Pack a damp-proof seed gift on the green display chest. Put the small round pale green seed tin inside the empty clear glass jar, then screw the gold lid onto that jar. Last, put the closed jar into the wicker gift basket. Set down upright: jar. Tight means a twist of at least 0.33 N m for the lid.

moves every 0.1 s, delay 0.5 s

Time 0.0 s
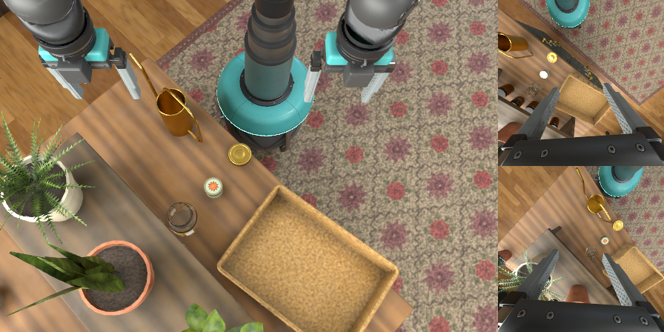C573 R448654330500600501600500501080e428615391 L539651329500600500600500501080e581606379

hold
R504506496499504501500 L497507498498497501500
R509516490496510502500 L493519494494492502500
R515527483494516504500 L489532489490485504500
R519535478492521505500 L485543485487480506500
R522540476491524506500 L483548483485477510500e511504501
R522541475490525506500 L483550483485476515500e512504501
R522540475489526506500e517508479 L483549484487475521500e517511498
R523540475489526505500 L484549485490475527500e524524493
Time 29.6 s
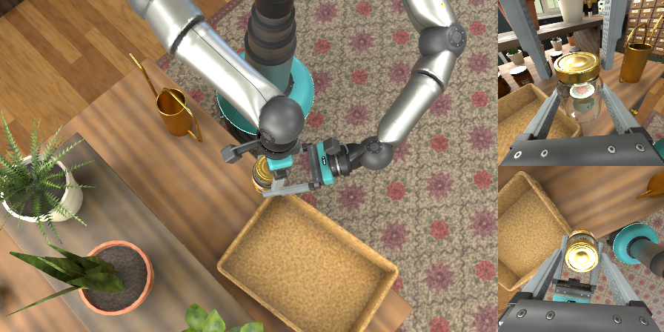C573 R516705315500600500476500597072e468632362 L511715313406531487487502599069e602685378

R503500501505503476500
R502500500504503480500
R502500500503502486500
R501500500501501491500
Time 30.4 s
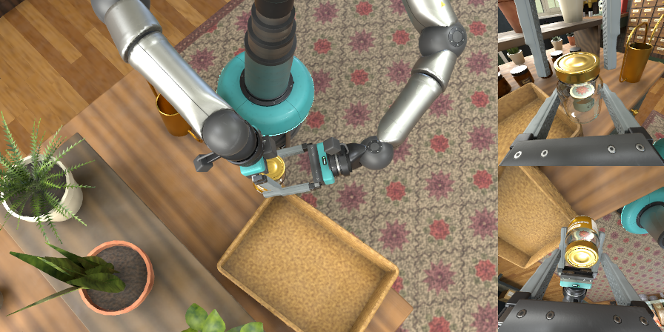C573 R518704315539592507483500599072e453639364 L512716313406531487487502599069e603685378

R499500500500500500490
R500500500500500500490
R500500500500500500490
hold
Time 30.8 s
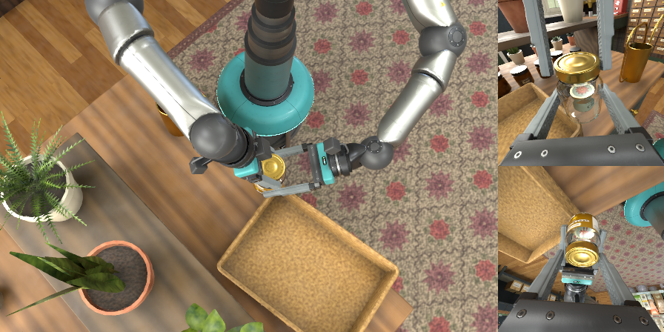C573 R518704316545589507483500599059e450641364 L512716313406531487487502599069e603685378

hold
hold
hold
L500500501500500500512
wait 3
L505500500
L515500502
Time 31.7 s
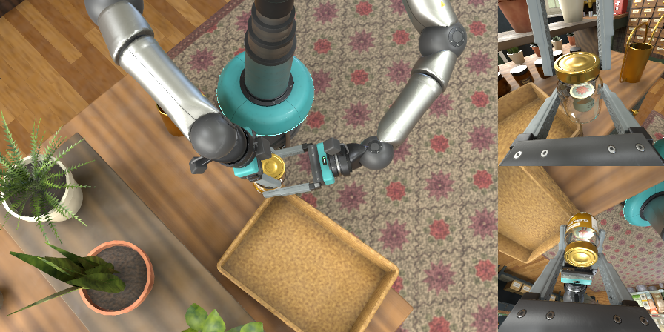C573 R518704316545589508484500599058e449641364 L512716313406531487487502599069e603685378

R497497497500502500500 L525500503
R491494492500505500500 L532501504
R493493480500511500500 L534501504500501500500
R506496466500519500500 L534500504
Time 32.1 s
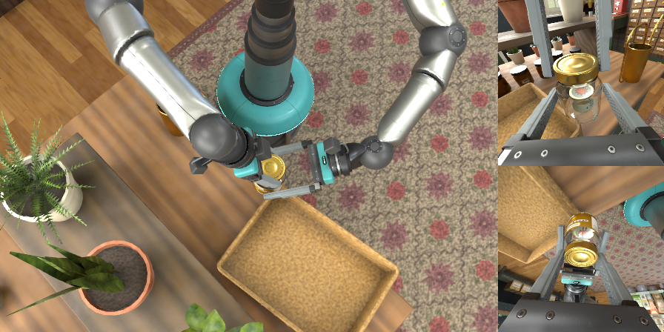C573 R518704316545589508484500599058e450642364 L512716314406531487487502599080e603685378

R519500457500524500500 L530500504
R522501453499526500500 L521500503
R520503454499525500500 L511500502
R518509458499524500500
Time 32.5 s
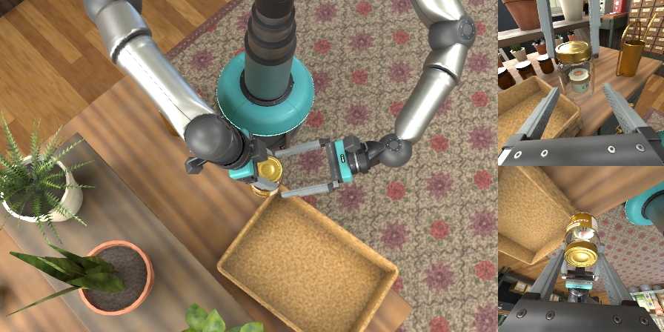C573 R516703313545589505489500599058e449641365 L523716315406531487487502599080e608684381

R515518467499521500500
R508527481499515500500 L500500500
R502534492500510500500
R500536497500507500500
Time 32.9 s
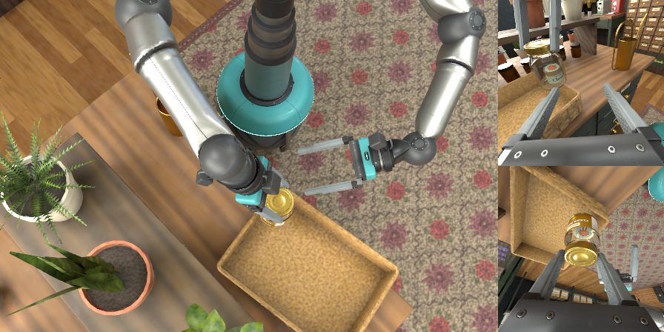C573 R523703295544589490523500597058e461642361 L534716316406531487487502599080e613684386

R500532499500505500500
R500524499500503500500
R499516500
R500511500
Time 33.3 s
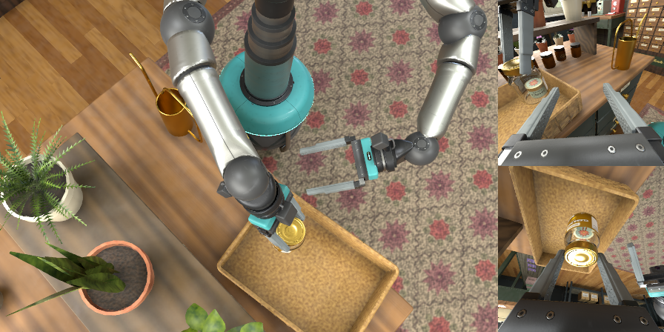C573 R528712283540589478548500588058e478650359 L534716316406531488487502599080e613684386

R500507500
hold
R500501500500500500520
hold
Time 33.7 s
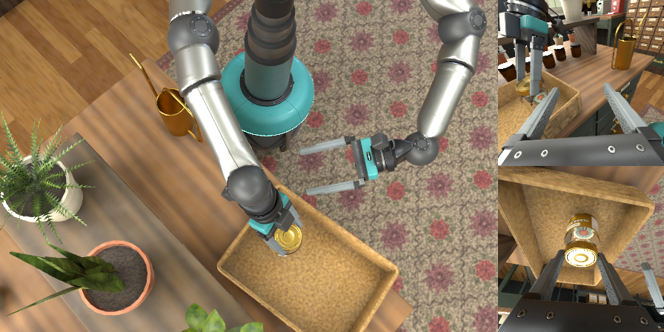C573 R528725283538589476554500584058e479657359 L534716316406531488487502599080e613684386

hold
hold
hold
hold
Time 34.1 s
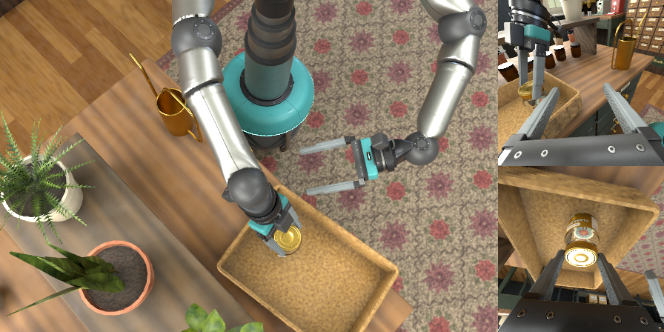C573 R528727283538589476554500584058e481660359 L534716316406531488487502599080e613684386

R500495501
R499484501
R498472504
R496462511
R494459518
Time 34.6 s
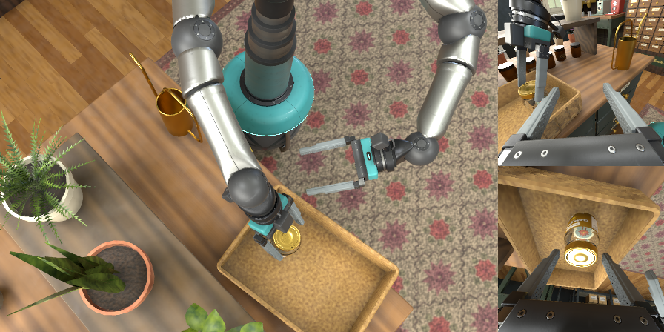C573 R528728283538589476554500584078e481660359 L534716316406531488487502599080e613684386

R492462524
R493470524500500500500
R495480518
R498489510
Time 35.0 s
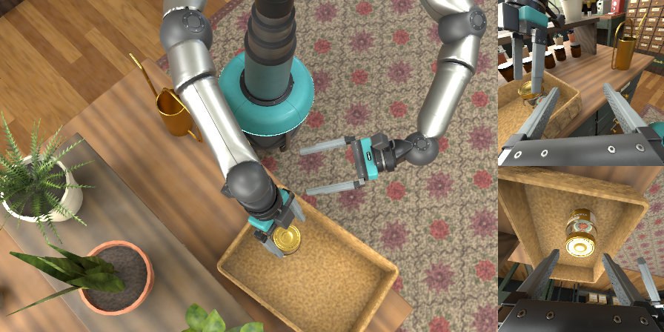C573 R527719284538589476554500584078e477654359 L534716316406531488487502599080e613684386

hold
hold
hold
hold
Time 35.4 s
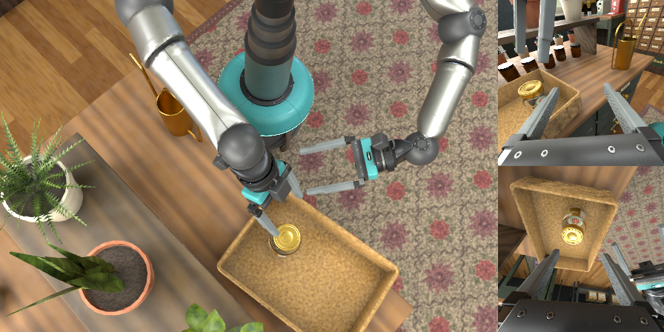C573 R524704293538589475554501584078e462639361 L534715317406531488488502599080e613684386

R500500500
hold
hold
hold
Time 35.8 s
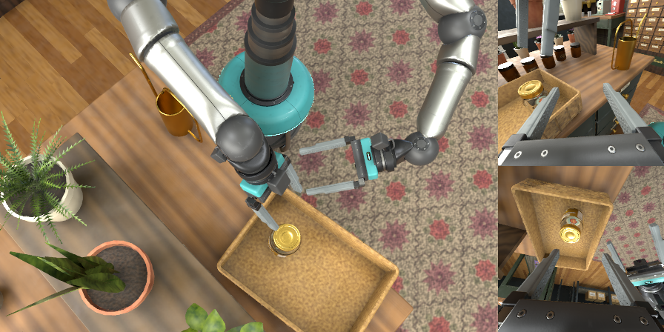C573 R524703295538589475554500584078e460636362 L534716316406531488488502599080e613684386

hold
hold
hold
hold
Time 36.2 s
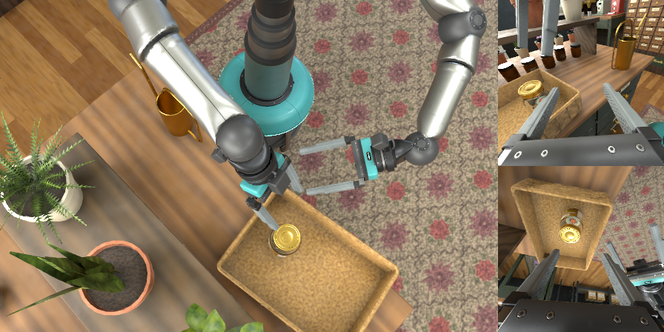C573 R524703295538589476554500584078e460636362 L534716316406531488487502599080e613684386

hold
hold
hold
hold
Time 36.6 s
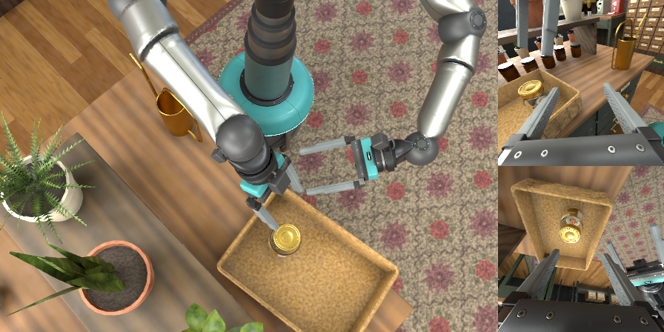C573 R524703295538589476554500584078e460636362 L534716316406531488487502599080e613684386

done
